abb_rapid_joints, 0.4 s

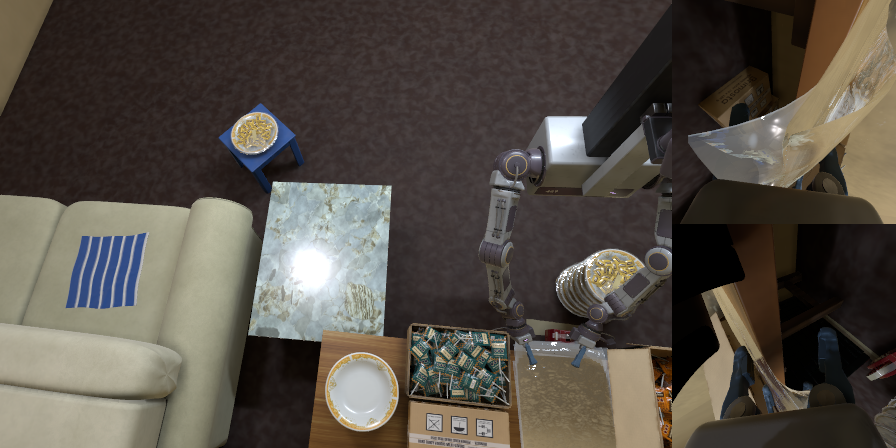R joints 64 9 35 49 -22 24 30, 540 -90 398, 79 36 -50, -46 -20 -87, 72. L joints 65 4 32 48 -19 27 35, 537 63 398, 79 -35 -50, 46 -20 87, 72. Torso joints 164. Base. Camera 666 -554 1987, -34 -14 -93, -8 99 -12
T_ROB_R: MoveAbsJ [64.1,9.0,35.0,48.6,-22.3,23.8,29.6], vmax, fine, tool0;
T_ROB_R: g_MoveTo 71.6;
T_ROB_L: MoveAbsJ [65.1,4.2,32.0,48.3,-19.2,27.4,34.6], vmax, fine, tool0;
T_ROB_L: g_MoveTo 72.0;
Set_torso [163.6];
Set_base [0.0,0.0,0.0];

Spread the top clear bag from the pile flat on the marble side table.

T_ROB_R: MoveAbsJ [64.8,9.6,34.7,51.1,-22.9,25.1,28.9], vmax, fine, tool0;
T_ROB_R: g_MoveTo 71.5;
T_ROB_L: MoveAbsJ [65.7,4.8,31.8,50.7,-19.6,28.7,34.0], vmax, fine, tool0;
Set_base [0.0,-0.1,0.0];
